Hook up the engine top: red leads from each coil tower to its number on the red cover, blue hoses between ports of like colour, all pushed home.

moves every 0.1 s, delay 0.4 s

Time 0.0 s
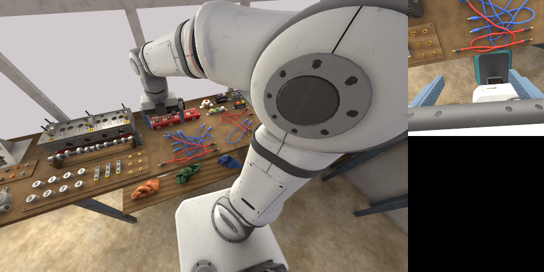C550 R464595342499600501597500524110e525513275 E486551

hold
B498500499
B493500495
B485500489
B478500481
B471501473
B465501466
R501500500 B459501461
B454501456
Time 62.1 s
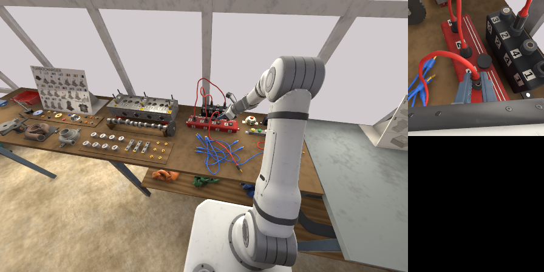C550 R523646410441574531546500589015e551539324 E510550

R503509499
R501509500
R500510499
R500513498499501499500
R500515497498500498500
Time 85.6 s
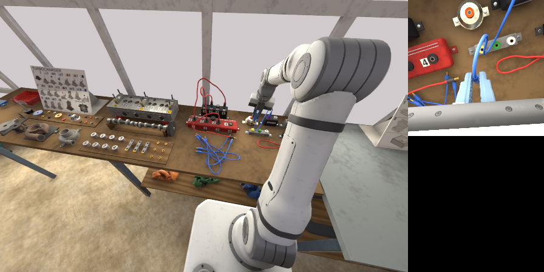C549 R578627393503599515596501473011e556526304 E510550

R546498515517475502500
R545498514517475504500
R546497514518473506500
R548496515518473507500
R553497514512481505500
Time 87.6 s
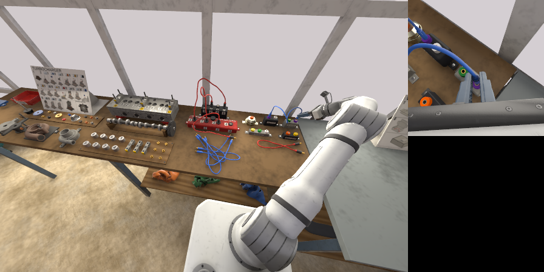C549 R650642411461575554582500558011e609569318 E510550

R500499500500500500500
R500499498501500500500
R500499496503500501500
R500502496
R500505499
R500507500
R501509500
R501508500
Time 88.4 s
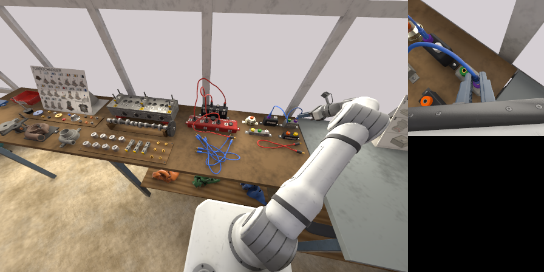C549 R650642410461573556582500558011e609568317 E510550

hold
hold
hold
R499510500496500498500
R498516499494500497500
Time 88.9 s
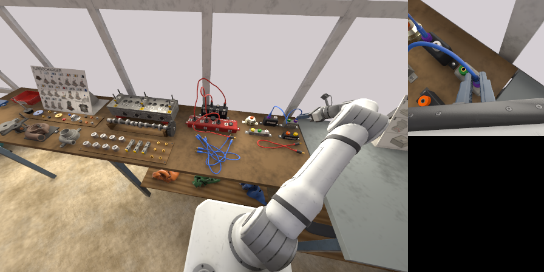C549 R650644410460572557582500558011e610569318 E510550

R497520499494500498500
R497524498
R497525498498500502500
R497525497500499504500
R497522498497499502500
R497519498493499499500
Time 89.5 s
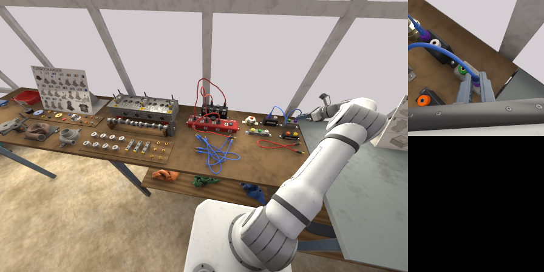C549 R650645411463575555582499557011e610569319 E510550

R498509499494499499500
R500499500498499501500
R500497500
R500497500500500500500
hold
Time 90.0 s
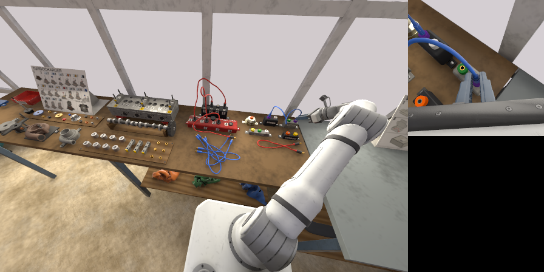C549 R651646411462573556582498557011e610570318 E510550

hold
R500497499501500501510
R500497499501500501505
hold
hold
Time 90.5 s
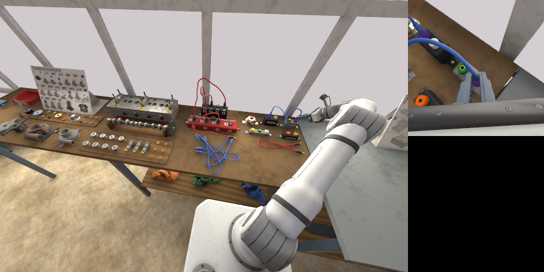C550 R650646410461574555582500558011e609570318 E510550

R500505501
R499510501
R499510501500500500484
hold
hold
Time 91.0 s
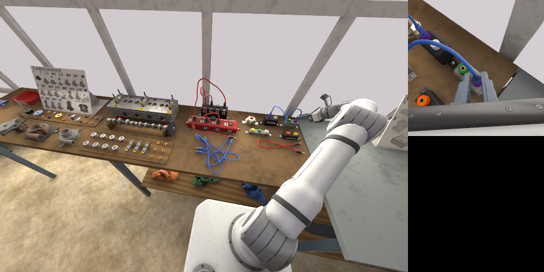C549 R650646410460573556582500558016e610570318 E510550

R499503500500500500500
hold
hold
hold
R498509500494500497500
R497514499490500494500
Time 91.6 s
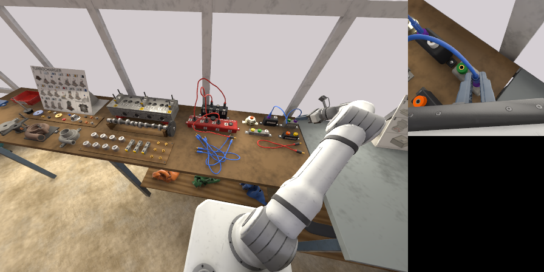C549 R650648411461573556582500558011e610571319 E510550

R496520498491500496500
R496524497
R497525497499499503500
R497523497502499506500
R496522497498499503500
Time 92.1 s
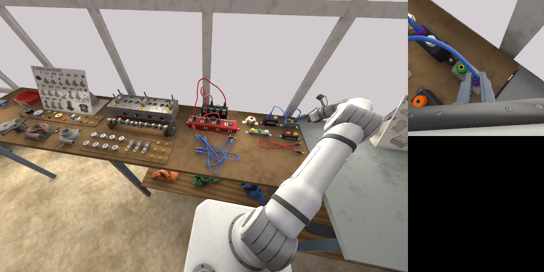C549 R650648412465578552582498557011e609570320 E510550

R496520498492499498500
R498511499494499498500
R499502500498499501500
R499500500500500501500
R499499500
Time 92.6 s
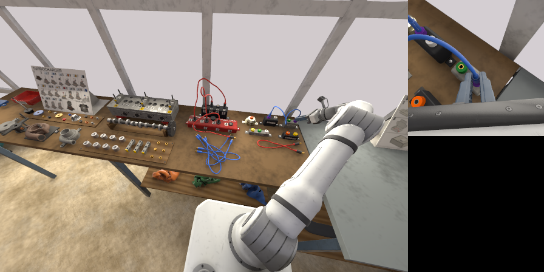C549 R650649411463576554582499557011e610571320 E510550

hold
hold
R499499500500500500512
hold
hold
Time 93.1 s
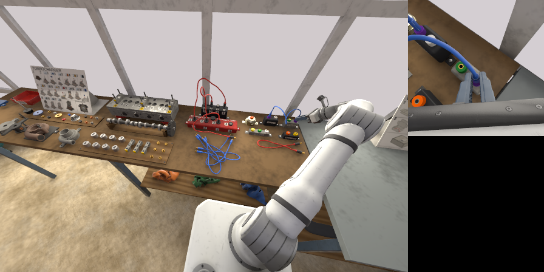C550 R650648411463575554582499557011e609571319 E510550

R500500500
hold
hold
R503493495
R510479486
R516466477500500500507
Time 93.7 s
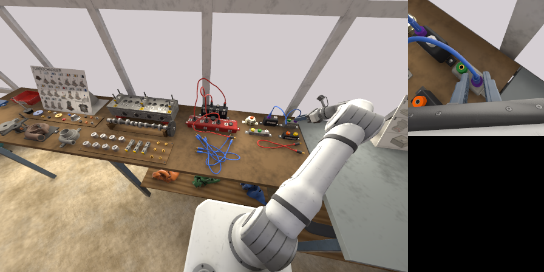C550 R650648411463575554582499557023e609571319 E510550

R521459470
R525461465
R529469459
R532482453497498499500
R534493449493495495500
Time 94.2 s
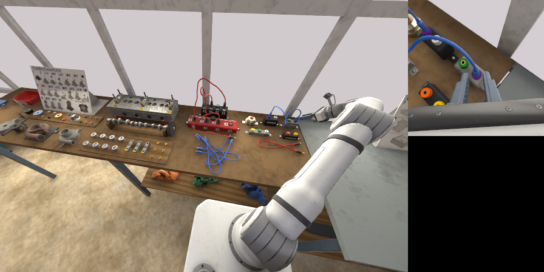C549 R655638404463575554582499557023e610564313 E510550

R517501454489494492500
R487503465488493491500
R460501481488492490500
R446501495488492489500
R442502503488493489500
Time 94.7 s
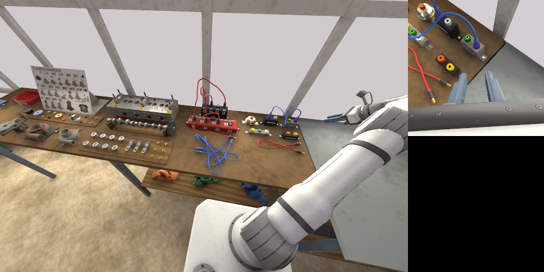C549 R671627380464581547579499561030e614559302 E510550

R440502505489493489500
R441501504489493489500
R442500504489493489500
R442500505490493489500
R442500505490493489500
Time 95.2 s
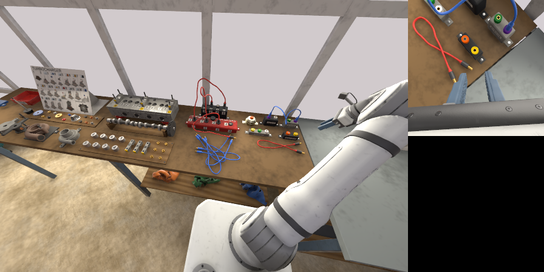C550 R644628374478595522570499572030e593539302 E510550

R443500504490493489500
R443500505491493488500
R443500505491493488500
R443499505492493488500
R444499506492493488500
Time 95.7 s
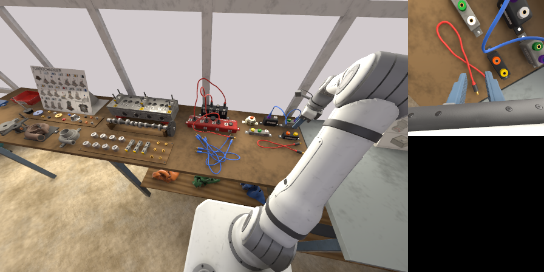C549 R613628377497600502560500580030e571529303 E510550

R444499506492493487500
R443499506493493487500
R443499506493493487500
R444499506493493487500
R444502507493493487500
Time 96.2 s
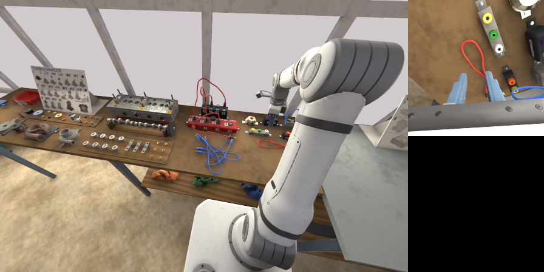C549 R585628380519598489550500587030e553527307 E510550

R447510508494493487500
R452523506495493486500
R459535506495493486500
R466543505495493486500
R477544503496494488500
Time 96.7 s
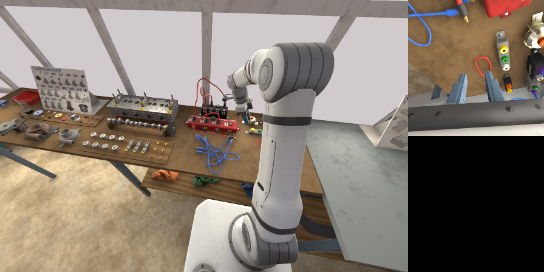C549 R551630384547586481537500593030e535532315 E510550

R490539501498496492500
R498527499499497496500
R501512499
R500502499500500500500
hold
